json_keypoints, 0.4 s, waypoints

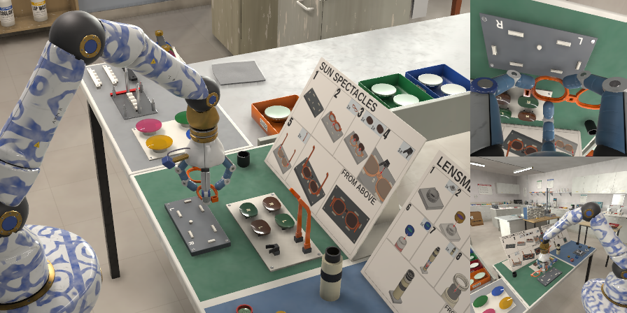R 500 148 64, 0 -1 -100, 31 95 -1, 46, tips 0 -31 133, 27 15 133, -27 15 132. Base. Camera 96 -1145 1033, 29 79 -54, 94 -35 -1
{"arm": {"points": [499.7, 149.0, 184.1, 489.6, 116.4, 64.5, 509.8, 179.0, 63.8], "thumb": [0.0, -30.7, 132.7], "index": [27.1, 15.4, 132.6], "middle": [-26.8, 15.2, 132.3]}, "base": [0.0, 0.0, 0.000]}

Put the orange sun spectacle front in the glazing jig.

{"arm": {"points": [472.0, 88.5, 162.8, 463.3, 60.9, 43.6, 476.7, 109.8, 42.1], "thumb": [0.0, -28.5, 131.7], "index": [22.8, 12.7, 130.8], "middle": [-22.6, 13.5, 130.9]}, "base": [0.0, 0.2, 0.000]}
